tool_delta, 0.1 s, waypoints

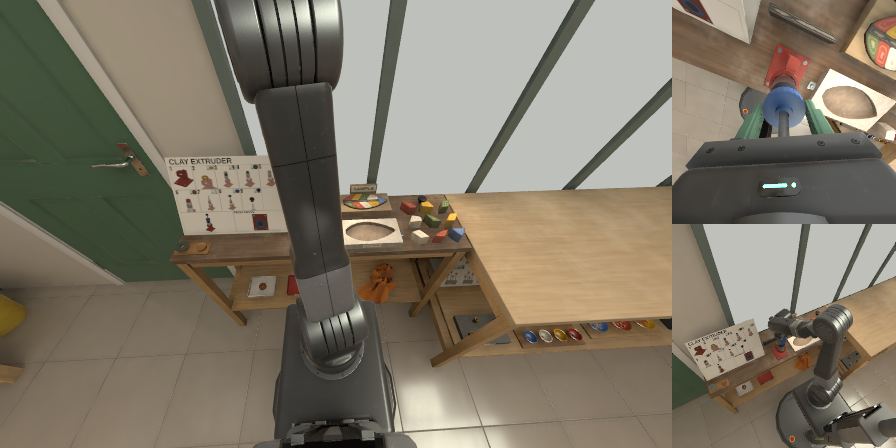R -79 519 540, 0 100 0, 86 0 52, 58. Base. Camera 717, 0 75 66, 100 0 0

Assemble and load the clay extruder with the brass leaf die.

R501500499499501500510 B500500500
